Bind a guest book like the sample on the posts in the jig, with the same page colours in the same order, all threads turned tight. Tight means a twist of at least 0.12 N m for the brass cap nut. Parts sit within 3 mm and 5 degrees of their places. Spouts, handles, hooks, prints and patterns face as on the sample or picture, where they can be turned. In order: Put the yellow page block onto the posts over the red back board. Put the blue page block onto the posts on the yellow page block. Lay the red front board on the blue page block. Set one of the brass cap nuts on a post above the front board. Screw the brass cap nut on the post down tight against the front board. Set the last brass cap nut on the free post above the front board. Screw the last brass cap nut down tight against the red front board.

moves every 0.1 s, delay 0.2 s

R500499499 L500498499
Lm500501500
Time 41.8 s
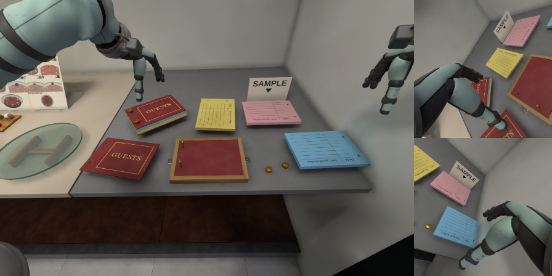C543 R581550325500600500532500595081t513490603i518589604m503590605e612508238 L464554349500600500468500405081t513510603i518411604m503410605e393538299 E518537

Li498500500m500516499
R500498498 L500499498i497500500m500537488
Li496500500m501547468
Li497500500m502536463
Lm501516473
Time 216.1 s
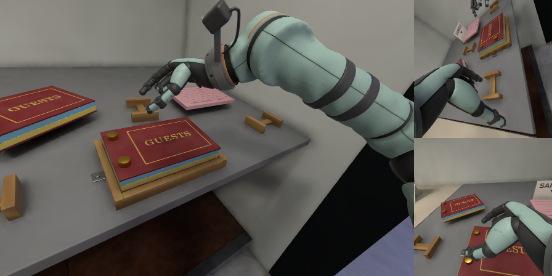C534 R480534319430564468459500591037t513505604i513574606m505536562e589532296 L414538256500600500466500406054t513506605i513415605m505464563e379526174 E478512

hold
hold
hold
hold
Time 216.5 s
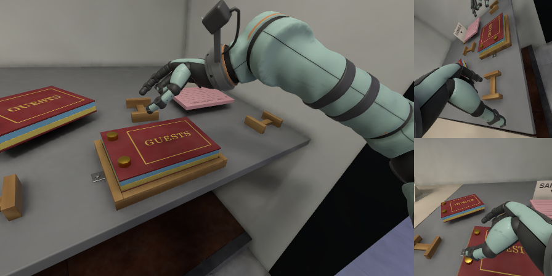C534 R480534319430564468459500591037t513505604i513574606m505536562e589533296 L414538256500600500466500406054t513506605i513415605m505464563e379526174 E478512

hold
hold
hold
hold
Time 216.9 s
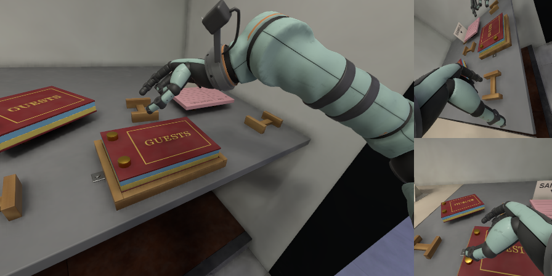C534 R480534319430564468459500591037t513505604i513574606m505536562e589533296 L414538256500600500466500406054t513506605i513415605m505464563e379526174 E478512

done
